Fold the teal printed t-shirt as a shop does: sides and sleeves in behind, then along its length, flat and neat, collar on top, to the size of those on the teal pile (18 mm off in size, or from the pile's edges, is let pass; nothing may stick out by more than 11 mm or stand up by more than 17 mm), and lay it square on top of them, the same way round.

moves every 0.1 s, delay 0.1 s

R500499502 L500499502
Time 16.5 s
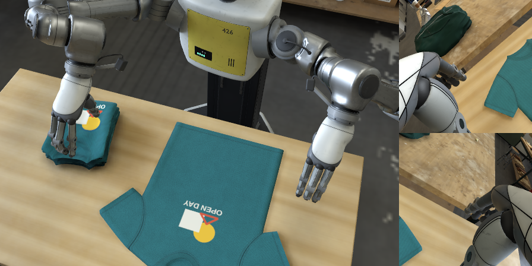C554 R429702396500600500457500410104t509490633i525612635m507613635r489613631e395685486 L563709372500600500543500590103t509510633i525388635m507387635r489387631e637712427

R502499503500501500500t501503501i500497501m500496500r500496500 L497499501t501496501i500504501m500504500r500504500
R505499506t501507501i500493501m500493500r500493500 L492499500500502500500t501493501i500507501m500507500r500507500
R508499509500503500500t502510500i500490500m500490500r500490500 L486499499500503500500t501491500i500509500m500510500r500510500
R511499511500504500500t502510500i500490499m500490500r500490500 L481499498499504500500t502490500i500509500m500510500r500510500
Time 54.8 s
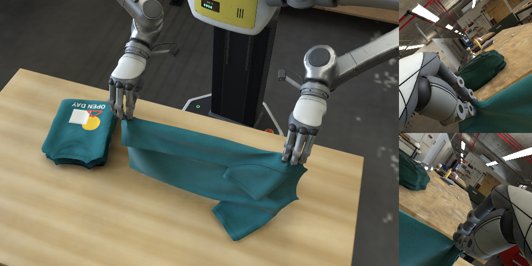C554 R452704411483585450474447419000t517544634i525551635m507553636r489551631e412627505 L551704379484585450527553581000t517457635i527444636m506446637r489449631e646653456

R493478483497500501500t505538479 L493477483498500501500t506458477
R493477483497500501500t505538479 L493477482497500501500t506458477
R493478482497500501500t505538479 L493478482497500500500t506458477
R492480481497500501500t505538479 L493479481497499500500t506458477e488492490
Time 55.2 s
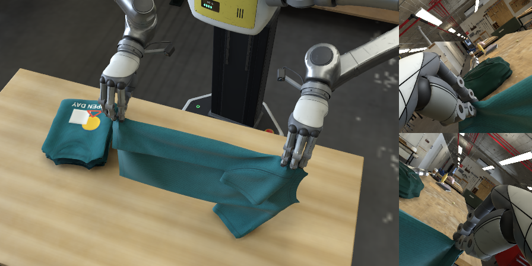C554 R449695402482583447474444421000t517544634i525551635m507553636r489551631e413625506 L548695370483584448526555579000t517457635i527444636m506446637r489449631e643651453

R492481480496500501500t505538479 L492480480497499501500t506458477e488491490
R491482479t505538479 L492481479t506458477
R492484478497500500500t505538479 L492484478498500501500t506458477
R491486477497500501500t505538479 L491486477t506458477
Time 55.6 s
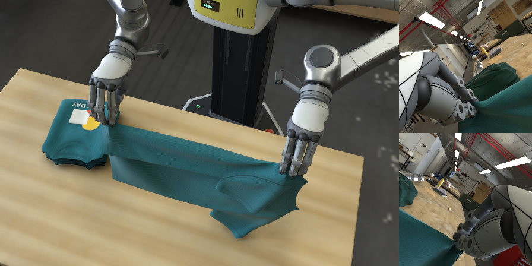C554 R446687392481580444475440424000t517544634i525551635m507553636r489551631e414625504 L545688360482582445525557578000t517457635i527444636m506446637r489449631e638648449

R491490476497500501500t505538479 L491489475498500500500t506458477
R490492475497499500500t505538479e507507488 L491491474497500500500t506458477
R490494475497499500500t505538479 L490493475t506458477
R490494475497500501500t505538479 L490493475498500501500t506458477
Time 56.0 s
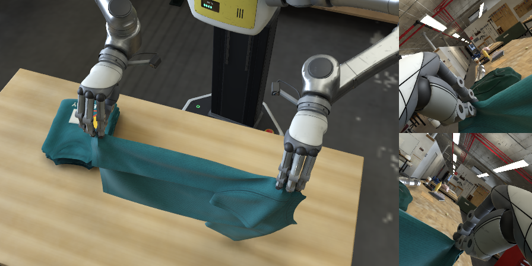C554 R442684380481578441476438425000t517544634i525551635m507553636r489551631e417627500 L541684348482581444525559577000t517457635i527444636m506445637r489449631e632647443

R491495475497500501500t505538479 L490494475t506458477e480499485
R490495474t505538479 L491495474t506458477e479499485
R490496474498500500500t505538479 L490494474498500500500t506458477e478501484
R490496474497500500500t505538479 L490495474t506458477
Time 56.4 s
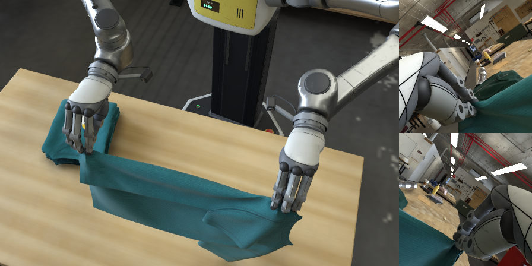C554 R438682368480577439476436427000t517544634i525551635m507553636r489551631e421631494 L537682336482580443525560576000t517457635i527444636m506445637r489449631e624647437

R491497476t505538479 L491496476t506458477
R492498478498500501500t505538479 L492497478t506458477
R493497480t505538479 L493497480t506458477
R494498482498500500500t505538479 L493497482499500501500t506458477
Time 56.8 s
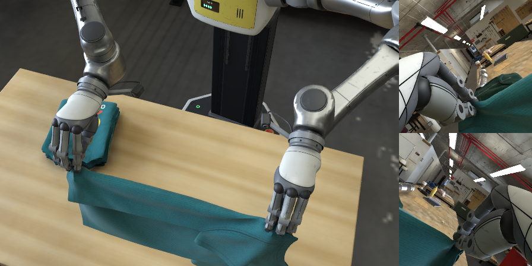C554 R434682357479576438477434428000t517544634i525551635m507553636r489551631e425636488 L533682325481580443525560576000t517457635i527444636m506445637r489449631e616648432

R494498485t505538479 L494497485t506458477
R494498488t505538479 L495498487t506458477
R495499490t505538479 L495498490t506458477e485503492
R496499492t505538479 L496498492499499500500t506458477e487502494
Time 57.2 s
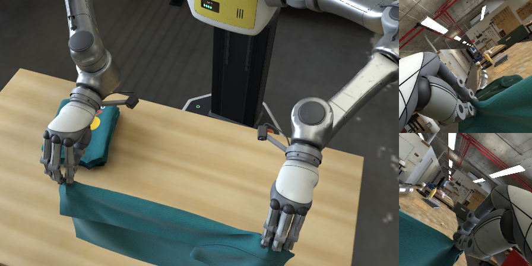C554 R432681351479575437476434429000t517544634i525551635m507553636r489551631e428640484 L531682318481579442525561575000t517457635i527444636m506445637r489449631e611649429

R498499495t505538479 L497497495t506458477e489503494
R498498497499500501500t505538479 L499498497499500500500t506458477e492504495
R498498499t505538479 L499498499t506458477
R500499501499500500500t505538479 Lt506458477
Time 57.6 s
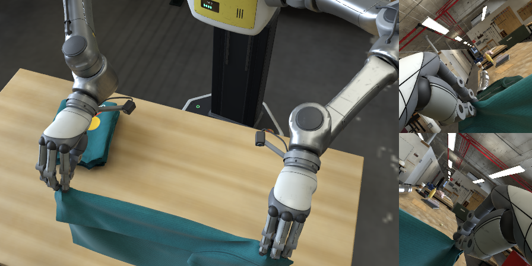C554 R431681348479575437477433429000t517544634i525551635m507553636r489551631e430642482 L530681316481579441525562575000t517457635i527444636m506445637r489449631e609650428

Rt505538479 Lt506458477
Rt505538479 Lt506458477
R499499503t505538479 Lt506458477
Rt505538479 Lt506458477
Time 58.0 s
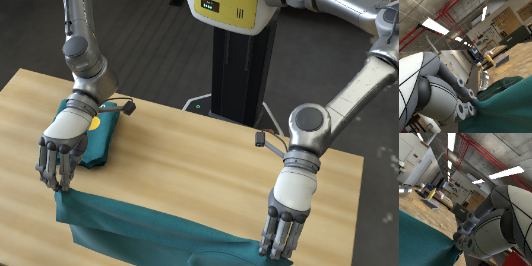C554 R431681348479574436477433429000t517544634i525551635m507553636r489551631e430642482 L530681316481579441525562575000t517457635i527444636m506445637r489449631e609650428

Rt505538479 Lt506458477
R500499504t505538479 Lt506458477
Rt505538479 Lt506458477
R499499504t505538479 Lt506458477
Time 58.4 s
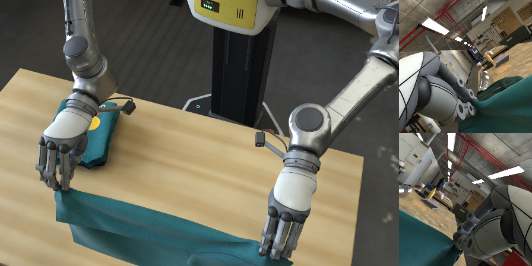C554 R431681348479574436477433429000t517544634i525551635m507553636r489551631e429642483 L530681316481579441525562575000t517457635i527444636m506445637r489449631e609650428

Rt505538479 Lt506458477
Rt505538479 Lt506458477
Rt505538479 Lt506458477
Rt505538479 Lt506458477
Rt505538479 Lt506458477
Rt505538479 Lt506458477
R500499503t505538479 L500499502t506458477
R501501504t505538479 L500500504t506458477
R501503506501500500500t505538479 L501502506t506458477
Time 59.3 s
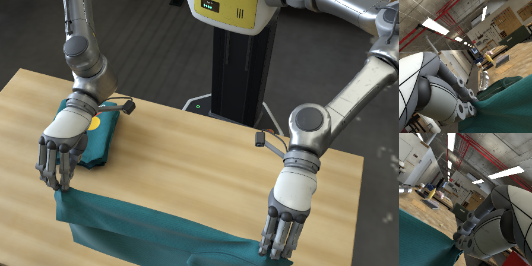C554 R431681349479574436477433429000t517544634i525551635m507553636r489551631e429642483 L530681316481579441525562575000t517457635i527444636m506445637r489449631e609650428

R502505509t505538479 L503504509501500500500t506458477
R503506512501500499500t505538479 L504507512t506458477
R504508516501500499500t505538479 L504509515t506458477
R505510518502500499500t505538479 L505510517501500500500t506458477
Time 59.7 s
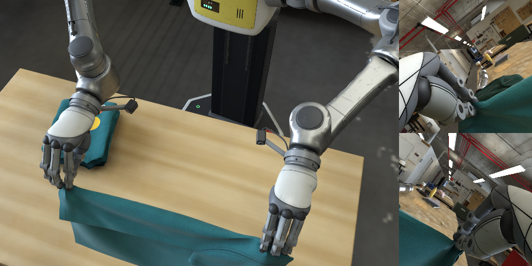C554 R433684352480575437476434428000t517544634i525551635m507553636r489551631e426640485 L531684320481579442525561575000t517457635i527444636m506445637r489449631e613651429

R506511521502500499500t505538479 L506509520t506458477
R507511525502500499500t505538479 L507509524501500499500t506458477
R508510529503500499500t505538479 L509510528502500499500t506458477e514498508
R509510531t505538479 L509510531t506458477e515497510
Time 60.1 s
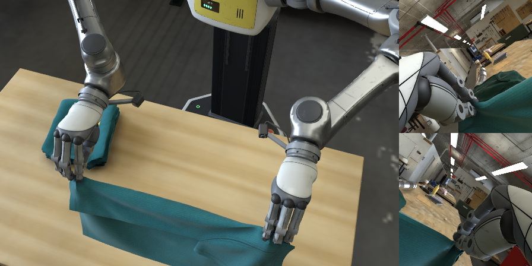C554 R436689361481577439476436427000t517544634i525551635m507553636r489551631e422637489 L534689328481580443525560576000t517457635i527444636m506445637r489449631e620651433

R510510532503500500500t505538479 L510509532502500499500t506458477
R510511532t505538479 L510510532502500499500t506458477
R509511531503500499500t505538479 L510511531t506458477
R509513531503500499500t505538479e495495507 L509513530502500499500t506458477
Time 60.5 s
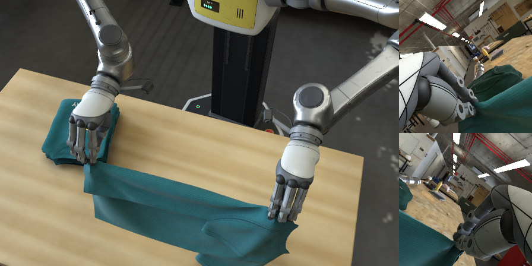C554 R440694374481579441476438425000t517544634i525551635m507553636r489551631e417634495 L539694342482581445525558577000t517457635i527444636m506445637r489449631e629652439

R509515530504500499500t505538479 L509515529503500499500t506458477
R508517529504500499500t505538479 L509516529t506458477
R508518528504501499500t505538479 L509517529502500499500t506458477
R508518528503501499500t505538479 L508518528t506458477
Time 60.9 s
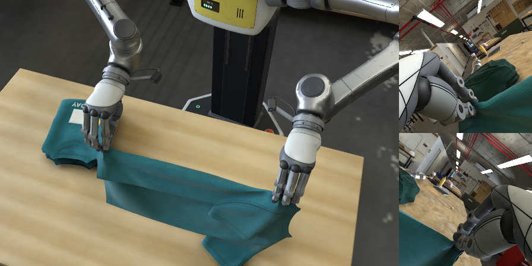C554 R444701387482582445475442422000t517544634i525552635m507553636r489551631e414633498 L543701354483583446525556579000t517457635i527444636m506445637r489449631e635653443

R508519527503500499500t505538479 L508518527502500499500t506458477e509502507
R508520527503500499500t505538479 L508519527503500499500t506458477e509501507
R508519527503500499500t505538479 L508519527t506458477e508503506
R508519526503500499500t505538479 L508520526502500500500t506458477
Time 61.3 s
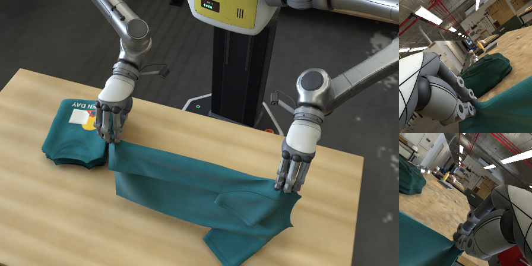C554 R448710398483584448474446420000t517544634i525552635m507553636r489551631e412634499 L546709366484584449526554580000t517457635i527444636m506445637r489449631e640655447

R507518524503500499500t505538479 L507518524502501500500t506458477
R506517521t505538479 L506516521502501499500t506458477
R505516519502500500500t505538479 L506514518502500499500t506458477
R505514516t505538479 L504513516t506458477
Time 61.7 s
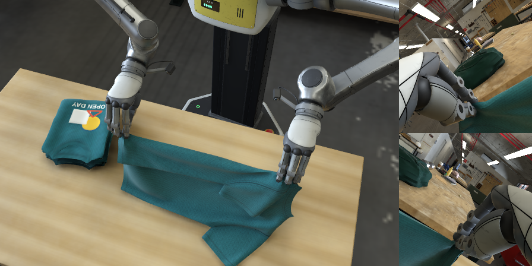C554 R451718408484586451474448419000t517544634i525552635m507553636r489551631e410636499 L550717375484585451527552581000t517457635i527444636m506445637r489449631e643657450

R504511513t505538479 L503511513501500499500t506458477
R503508511501500500500t505538479 L503508510501500499500t506458477
R502506509t505538479 L502506508t506458477
R501504506t505538479 L501504507501500500500t506458477
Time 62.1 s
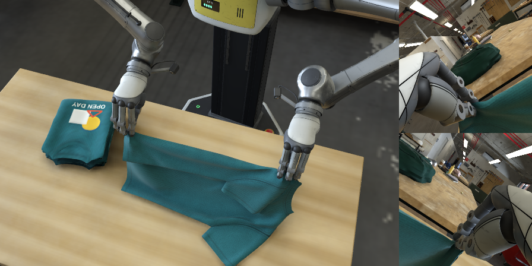C554 R452722413484586452474450418000t517544634i525552635m507553636r489551631e410638498 L551722380484586452527551582000t517457635i527444636m506445637r489449631e644658450

R500502504t505538479 Lt506458477
Rt505538479 Lt506458477
Rt505538479 Lt506458477
Rt505538479 Lt506458477
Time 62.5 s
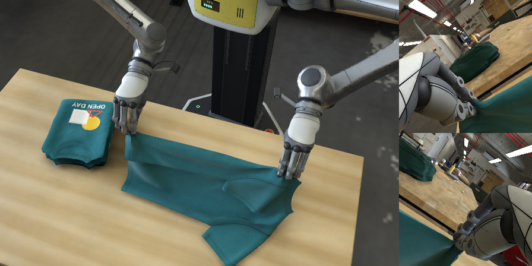C554 R453723414484587452474450418000t517544634i525552635m507553636r489551631e410639497 L551723381484587453527550582000t517457635i527444636m506445637r489449631e644658451

Rt505538479 Lt506458477
Rt505538479 Lt506458477
R500499501t505538479 Lt506458477
R500499500t505538479 Lt506458477
Rt505538479 Lt506458477
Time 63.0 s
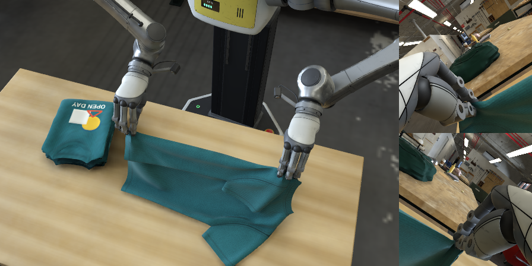C554 R453723413484587452474450418000t517544634i525552635m507553636r489551631e410639497 L551723381484587453527550582000t517457635i527444636m506445637r489449631e644658451

Rt505538479 Lt506458477
Rt505538479 Lt506458477
Rt505538479 Lt506458477
Rt505538479 Lt506458477
Rt505538479 Lt506458477
R500500503t505538479 L500500503t506458477
R500501504500501499500t505538479 L501501504t506458477
R501502506t505538479 L502502506t506458477
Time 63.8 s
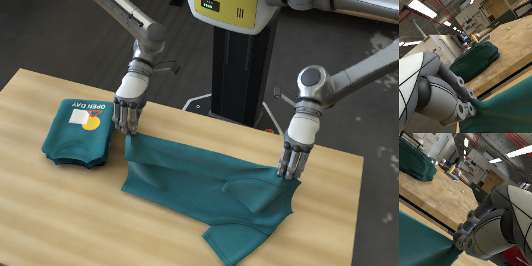C554 R453724414485587453473450418000t517544634i525552635m507553636r489551631e410639497 L552724382484587453527550582000t517457635i527444636m506445637r489449631e644658451

R502504509t505538479 L503504508t506458477
R502506511501500500500t505538479e502501498 L503506510501500499500t506458477
R503508512t505538479 L503507512t506458477
R504510514502500500500t505538479 L503509514501500499500t506458477
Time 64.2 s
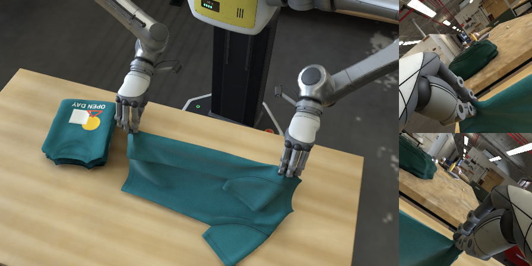C554 R454727418485587453473451417000t517544634i525552635m507553636r489551631e410640497 L553727385485587453527549583000t517457635i527444636m506445637r489449631e645659452

R504512516502500499500t505538479 L504511516t506458477
R505513517502500499500t505538479 L505514517502500500500t506458477
R506516519t505538479 L506516519503500499500t506458477
R506517519502500500500t505538479 L506517519t506458477e500502499
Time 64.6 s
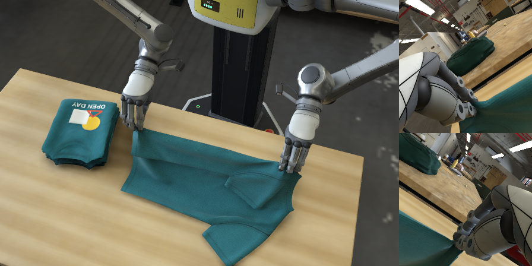C554 R456733425486588456472453416000t517544634i526552635m507553636r489551631e410643495 L555733392486589456527547584000t517457635i527444636m506445637r489449631e647661453

R505518518502500499500t505538479 L505518519502500499500t506458477
R505519518503500499500t505538479 L505518518502500499500t506458477
R505520518t505538479 L505519518503500499500t506458477
R505520517502500500500t505538479 L505519517t506458477
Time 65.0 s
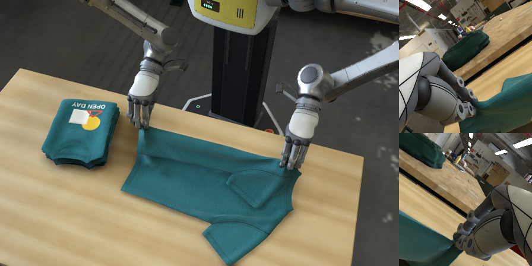C554 R459741432487590459472456415000t518544634i526552635m507553636r489551631e411649492 L558741400487590458528544585000t517457635i527444636m506445637r489449631e647663452

R505520517502500499500t505538479 L505520516503500499500t506458477
R505521516503500499500t505538479 L505521515t506458477
R504521515t505538479 L504521515502500499500t506458477
R504522515502500499500t505538479e504517491 L504522515503501499500t506458477
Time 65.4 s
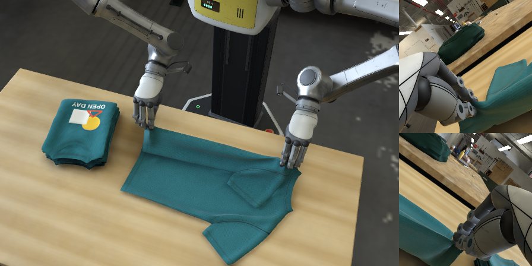C554 R461751438487591462471460413000t518544634i526552635m507553636r489551631e411656488 L560751406488591461528541587000t517457635i527444636m506445637r489449631e647667451

R504522514502500499500t505538479 L504521514t506458477
R504522515502500499500t505538479 L504521514502500499500t506458477
R505521515502500499500t505538479 L504522515503500499500t506458477
R503520514502500500500t505538479 L504520514t506458477
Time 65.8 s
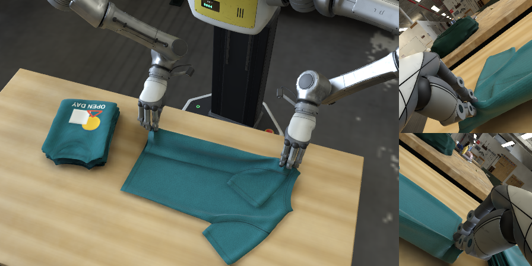C554 R463760444489593464471463412000t518544634i526552635m507553636r489551631e413664485 L562761412488593465529537588000t517457635i527444636m506445637r489449631e646672448

R503519513502500500500t505538479 L503518512502500500500t506458477
R503516511t505538479 L503516511t506458477
R503515509501500499500t505538479 L503514510501500499500t506458477
R502512508t505538479 L502512508501500499500t506458477
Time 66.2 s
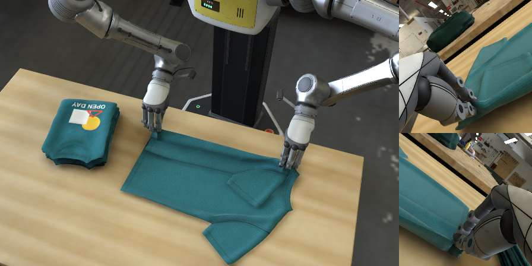C554 R465768449489594466471465411000t518544634i526552635m507553636r489551631e414672483 L563768417489593466529536589000t517457635i527444636m506446637r489449631e645677447

R501510507501500500500t505538479 L501510507t506458477
R501507506t505538479 L501507506t506458477
R501505505t505538479 L501505505501500499500t506458477
R501503504t505538479 Lt506458477
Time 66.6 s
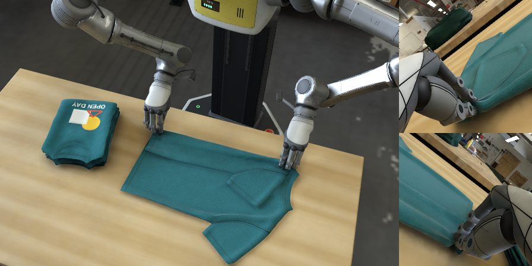C554 R465772451489594467471466411000t518544634i526552635m507553636r489551631e414676483 L564772419489594467530534589000t517457635i527444636m506445637r489449631e644679446

R500501502t505538479 L500500502t506458477
Rt505538479 Lt506458477
Rt505538479 Lt506458477
Rt505537480 Lt506458477
Rt504531483i494483491m499490493r500503500 Lt505464481i493521490m500512493r500497500
Rt500511494i499501499m500504498r500508500 Lt501486493i497504498m501496498r500492500
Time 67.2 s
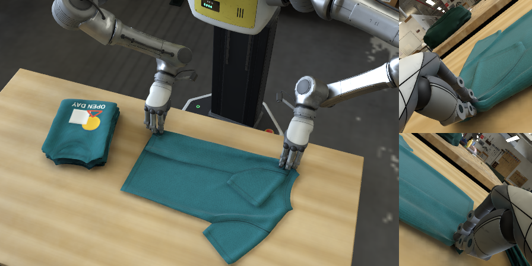C554 R465772451489594467471466411000t518544634i526552635m507554636r489552631e415676482 L564772419490594468530534589000t517457635i527444636m506445637r489448631e644679446

Rt497488500i499519501m500518500r500519501 Lt498511499i499484501m501483499r500480502
Rt497479501i499523501m500516500r500521500 Lt497519500i500481499m500484499r500478501
Rt496476502i498520499m499517500r500514500 Lt496523501i499479499m500483499r500486499
Rt498488500i499509499r500508499 Lt498512500i499491498m500491499r500493498
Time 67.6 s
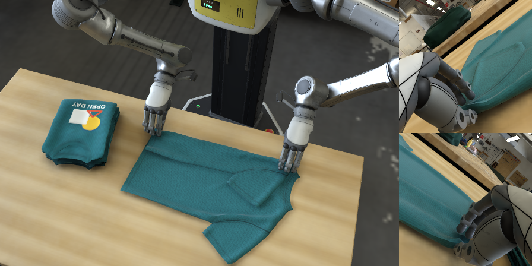C554 R465772451489594467471466411030t515527634i525575636m507572635r489574631e415676482 L564772419490594468530534589030t515473634i526425636m507427635r489426632e644679446

Rt500497500i500502500m500505500r500504500 Lt500503500i499498499m500496500r500497499
Rt500501500 Li500502500
hold
hold
hold
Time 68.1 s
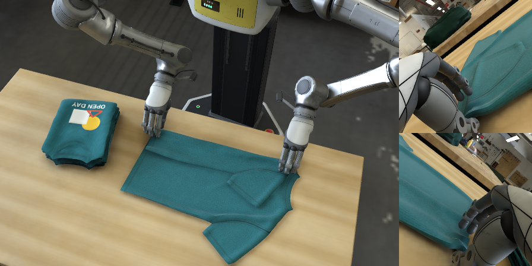C554 R465772451489594467471466411036t514524634i525577636m507577635r489577631e415676482 L564772419490594468530534589036t514476634i525423636m507423635r489423631e644679446

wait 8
R500497502 L500496502
R500494502 L500493503
R500490503 L500490503
R500487504 L500487503
R500483503 L500483502
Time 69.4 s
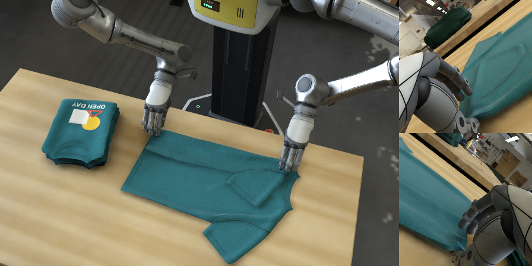C554 R466769452489594467471466411036t514524634i525577636m507577635r489577631e414673483 L564769419490594468530534589036t514476634i525423636m507423635r489423631e646677448

R500480501 L500480502
R499479499502500499500 L499479500501500500500
R498480497503500498500 L498479497503500500500e503481508
R497482493504500498500 L497481492503500499500e496475501
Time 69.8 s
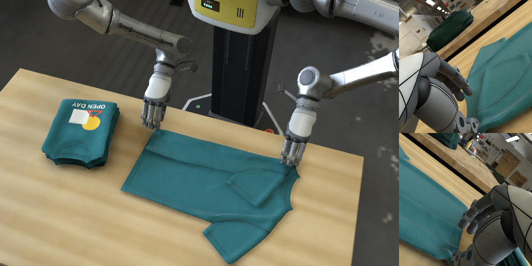C554 R465761452490595469470467410036t514525634i525577636m507577635r489577631e412664485 L564761419490595469530533590036t514476634i525423636m507423635r489423631e648670452

R496483490504500499500 L496482489503500499500e492474498
R494484487503500499500 L495483488503500499500
R494486487503500499500 L495486488503500499500
R495488488503500499500 L496489488502499499500
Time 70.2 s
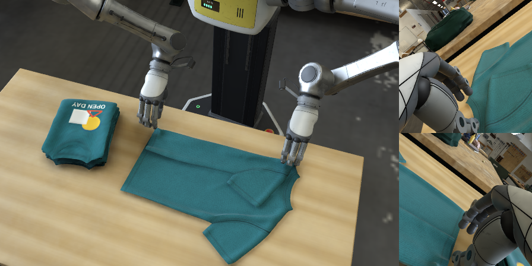C554 R464755447492596474470473409036t514525634i525577636m507577635r489577631e410655489 L563755414491596474530527591036t514476634i525423636m507423635r489423631e647662452

R496491489502500499500 L496490489501499499500e502500501
R497494492 L496493492501500499500
R498495495 L498495495501500500500
R498497498500500500500
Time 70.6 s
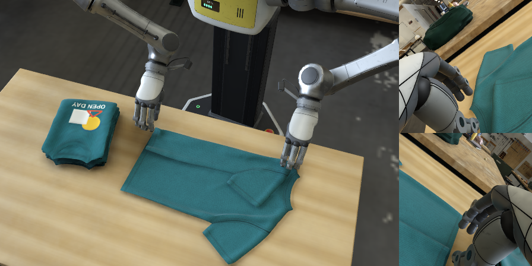C554 R462751442493597477469476408036t514525634i525577636m507577635r489577631e410652491 L561751410492597477530524592036t514476634i525423636m507423635r489423631e647662453

L499498501
hold
hold
R499499499t500499500i500502500m500501500r500502500 L497499498t500501500i500499500m500499500r500498500
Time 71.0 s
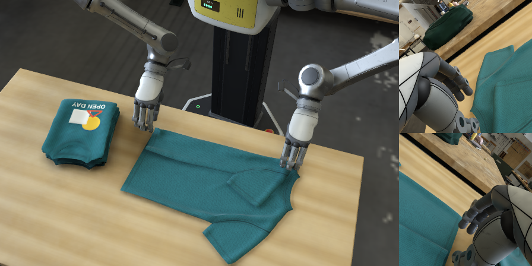C554 R462751442493597477469476408036t514525634i525577636m507577635r489577631e409652492 L561751409492597477530524592036t514476634i525423636m507423635r489423631e647662453

R498499497501500500500t500498500m500502500 L494499494i500498500m500498500
R496499494 L491499490501500499500
R495499491501500499500 L488499487t500501500
R495500488502500499500 L485499483501500499500
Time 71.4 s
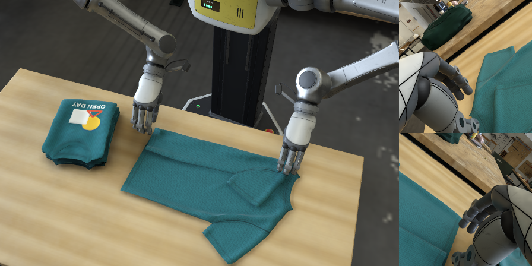C554 R461751439493597478469477408040t514523634i525579636m507579635r489579631e409651492 L557751405493597478530523593039t514477634i525421636m507421635r489421631e644662449

R494500486502500499500 L483499479502500499500
R493500483502500499500 L479499475502500499500
R491500481502500499500 L477500473502500499500
R491501480502500499500e502499499 L476501471502500499500e472497477
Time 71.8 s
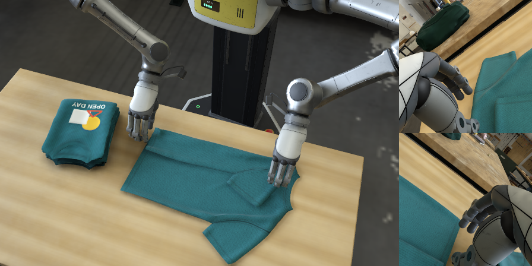C554 R458752431494598482469481407040t514523634i525579636m507579635r489579631e409651493 L549752394494598482530519593039t514477634i525421636m507421635r489421631e635662441

R491502480503500499500e503500498 L476502471503500499500e470496477
R491503479503500499500e502502497 L476501471502500499500e470498479
R491503479502500498500e502504496 L476501471502500499500e470500481
R491504480502500498500 L477503471502500499500e470500482
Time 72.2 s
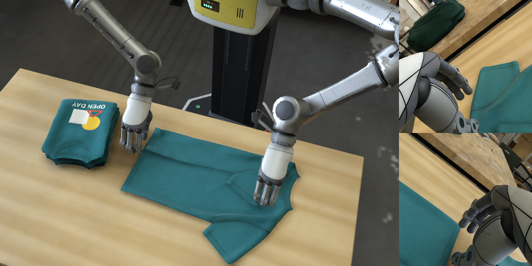C554 R454753421496599487469486406040t514523634i525579636m507579635r489579631e410651491 L539753381496599487531514594039t514477634i525421636m507421635r489421631e623660432

R491504480503500499500 L477504471502500499500e467502482
R491505479503500499500 L477505471502500499500e466502483
R491506478503499499500 L477505471503500499500
R490507478503500499500 L478506471503500499500
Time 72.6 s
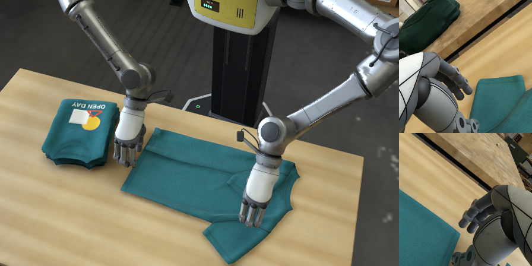C554 R451756412497600492469492405040t514523634i525579636m507579635r489579631e412653489 L529756367497600492531509595039t514477634i525421636m507421635r489421631e609660425

R491508478502500498500 L478508471502500499500
R491514480502500498500 L480513473502500499500
R492519482503500499500 L482518475502500498500e463514488
R493520484502500499500 L485521479502500499500e465514490
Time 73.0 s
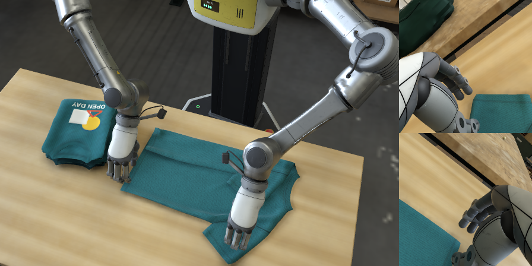C554 R447762403499600497469497405040t514523634i525579636m507579635r489579631e415660485 L521762355499600497531504595039t514477634i525421636m507421635r489421631e595664419

R494520487501500499500 L487520483501500499500e470517492
R495517491501500499500 L491516487501500499500e477518494
R497513493501500500500 L493513491e481514496
R497510495 L495510494500500500500
